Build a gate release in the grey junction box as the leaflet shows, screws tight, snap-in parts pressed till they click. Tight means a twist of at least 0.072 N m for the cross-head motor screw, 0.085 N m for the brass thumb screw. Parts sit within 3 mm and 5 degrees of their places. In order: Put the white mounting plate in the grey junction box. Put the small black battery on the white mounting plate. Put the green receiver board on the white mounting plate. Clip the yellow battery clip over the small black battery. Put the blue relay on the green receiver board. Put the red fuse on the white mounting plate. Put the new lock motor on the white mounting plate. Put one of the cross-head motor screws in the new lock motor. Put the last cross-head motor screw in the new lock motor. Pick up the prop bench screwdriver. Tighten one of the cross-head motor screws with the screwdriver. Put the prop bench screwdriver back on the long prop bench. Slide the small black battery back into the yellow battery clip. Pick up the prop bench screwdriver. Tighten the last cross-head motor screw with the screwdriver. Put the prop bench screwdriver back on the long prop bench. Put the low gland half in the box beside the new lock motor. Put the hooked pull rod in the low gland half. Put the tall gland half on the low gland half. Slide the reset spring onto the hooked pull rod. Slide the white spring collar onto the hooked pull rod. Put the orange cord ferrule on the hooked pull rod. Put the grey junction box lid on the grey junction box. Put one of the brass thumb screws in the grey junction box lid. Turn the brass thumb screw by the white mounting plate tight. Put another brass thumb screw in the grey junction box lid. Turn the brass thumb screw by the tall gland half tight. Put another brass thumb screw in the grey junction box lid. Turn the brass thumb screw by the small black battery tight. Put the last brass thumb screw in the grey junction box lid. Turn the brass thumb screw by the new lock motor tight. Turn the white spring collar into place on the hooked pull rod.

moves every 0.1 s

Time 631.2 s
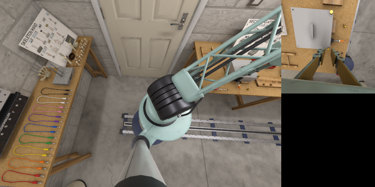C568 R699671362488599502488500401026e643494332 E455569

R500504500500474490500
R500506500500481492500
R500508500500488495500
hold
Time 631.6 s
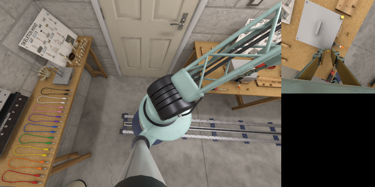C568 R700674362499600501519501402026e640491334 E455569

hold
hold
hold
R500505500499500500497
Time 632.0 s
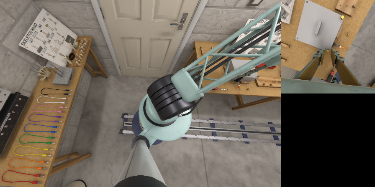C568 R700674362500600500519500402026e640491335 E455569

R500510500
R500512500500500500500
R500510499
hold
